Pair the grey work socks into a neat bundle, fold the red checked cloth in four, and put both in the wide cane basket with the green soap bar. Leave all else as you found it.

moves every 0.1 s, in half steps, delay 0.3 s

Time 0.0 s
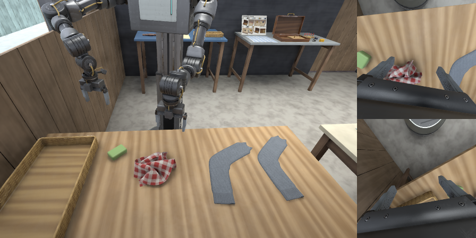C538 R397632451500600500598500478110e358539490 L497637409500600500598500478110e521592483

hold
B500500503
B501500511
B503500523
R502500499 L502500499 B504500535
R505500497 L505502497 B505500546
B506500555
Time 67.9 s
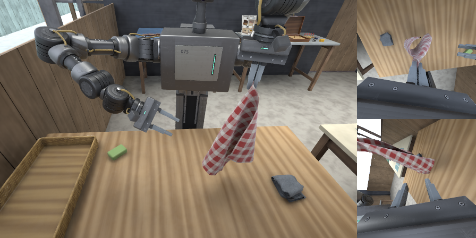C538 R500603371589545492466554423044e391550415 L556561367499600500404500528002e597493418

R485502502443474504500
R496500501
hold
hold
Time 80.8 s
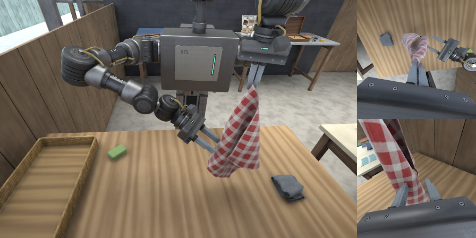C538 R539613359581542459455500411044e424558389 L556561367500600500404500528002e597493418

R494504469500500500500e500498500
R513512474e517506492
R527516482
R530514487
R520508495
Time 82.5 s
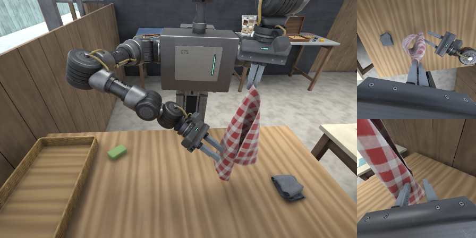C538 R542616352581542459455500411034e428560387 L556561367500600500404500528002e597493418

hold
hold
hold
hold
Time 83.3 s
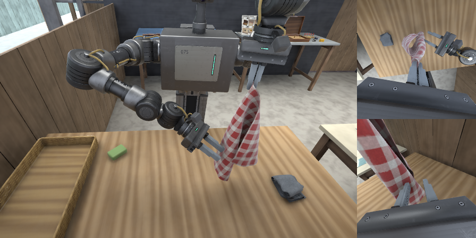C538 R542616352581542459455500411034e428560387 L556561367500600500404500528002e597493418

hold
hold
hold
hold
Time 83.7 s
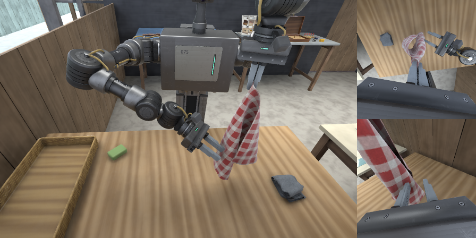C538 R542616352581542459455500411034e428560387 L556561367500600500404500528002e597493418

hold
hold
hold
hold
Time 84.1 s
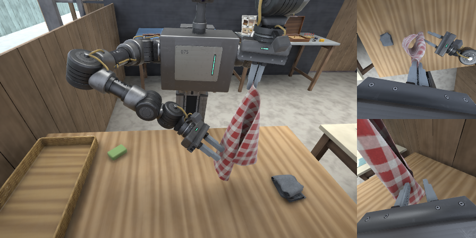C538 R542616352581542459455500411034e428560387 L556561367500600500404500528002e597493418

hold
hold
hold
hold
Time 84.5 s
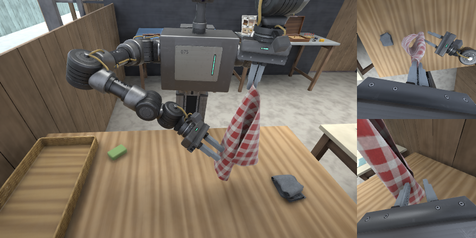C538 R542616352581542459455500411034e428560387 L556561367500600500404500528002e597493418

R483492510
R468486519
R455482523
R456484519
R458486502
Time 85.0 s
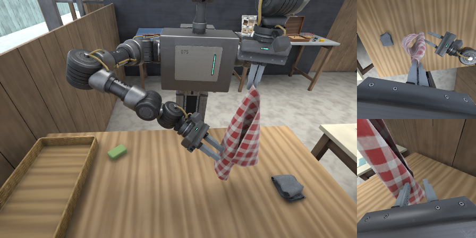C538 R540615353581542459455500411034e425559389 L556561366499600500404500528002e597493418

R467492485
R479498484
hold
R498500499
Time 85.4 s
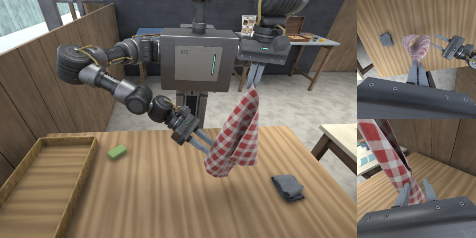C538 R532612356581542459455500411034e417557392 L556561367500600500404500528002e597493418

R500500500
hold
hold
hold
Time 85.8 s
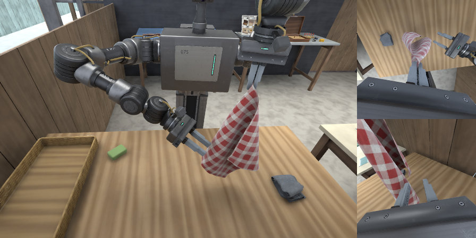C538 R530612354581542459455500411034e416557393 L556561367500600500404500528002e597493418

hold
hold
hold
hold
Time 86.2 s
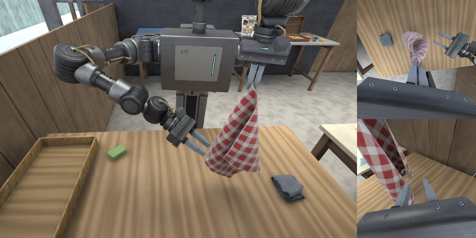C538 R530613354581542459455500411034e416557393 L556561367500600500404500528002e597493418

hold
hold
hold
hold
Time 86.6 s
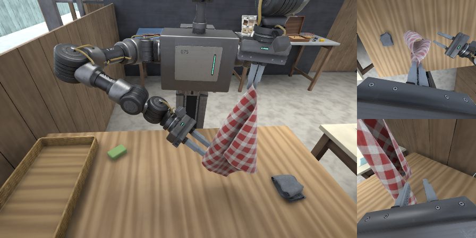C538 R530613354581542459455500411034e416557393 L556561367500600500404500528002e597493418

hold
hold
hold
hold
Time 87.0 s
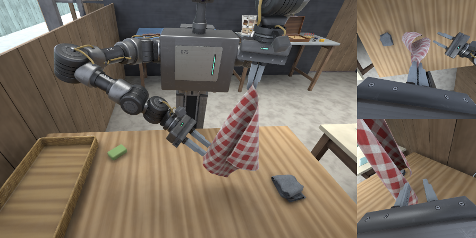C538 R530613354581542459455500411034e416557393 L556561367500600500404500528002e597493418

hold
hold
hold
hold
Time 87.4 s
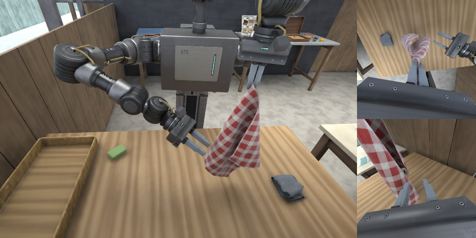C538 R530613354581542459455500411034e416557393 L556561367500600500404500528002e597493418

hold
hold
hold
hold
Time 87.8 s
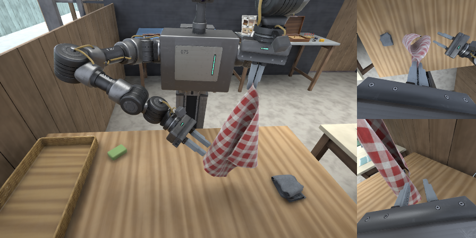C538 R530613354581542459455500411034e416557393 L556561367500600500404500528002e597493418

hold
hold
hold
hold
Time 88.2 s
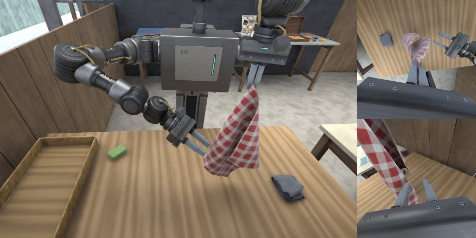C538 R530613354581542459455500411034e416557393 L556561367500600500404500528002e597493418

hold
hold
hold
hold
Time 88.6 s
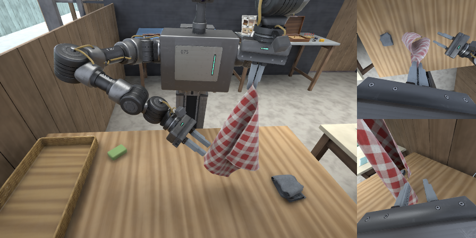C538 R530613354581542459455500411034e416557393 L556561367500600500404500528002e597493418

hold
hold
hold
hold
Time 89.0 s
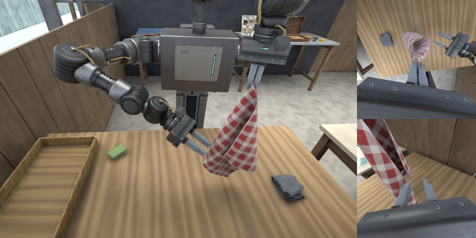C538 R530613354581542459455500411034e416557393 L556561367500600500404500528002e597493418

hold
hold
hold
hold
